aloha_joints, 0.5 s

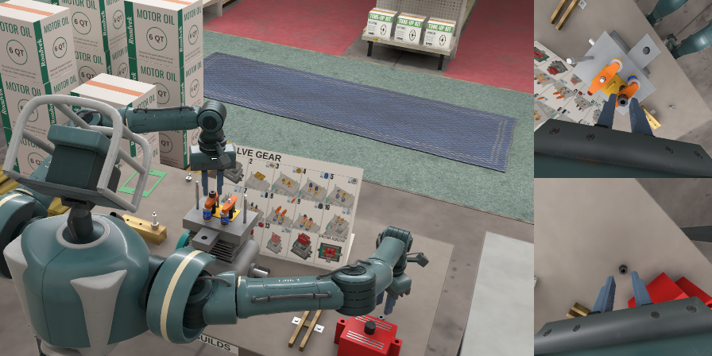R joints 102 67 -120 68 -78 75 -145, 479 -537 56, 1 0 -100, -60 -80 0, 28. L joints 113 0 -88 70 111 -99 -74, 441 -67 289, 1 0 -100, -55 84 0, 24. Torso joints 283. Base. Camera -722 -667 1165, 79 31 -54, 39 -92 5
[1.977, -0.002, -1.536, 1.229, 1.941, -1.732, -1.295, 0.22, 1.785, 1.166, -2.088, 1.179, -1.366, 1.303, -2.530, 0.26, 0.283, 0.000, 0.000, 0.000]

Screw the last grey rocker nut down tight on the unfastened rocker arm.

[2.052, -0.004, -1.647, 1.227, 2.046, -1.662, -0.193, 0.22, 1.785, 1.166, -2.088, 1.179, -1.366, 1.302, -2.530, 0.26, 0.284, 0.000, 0.000, 0.000]
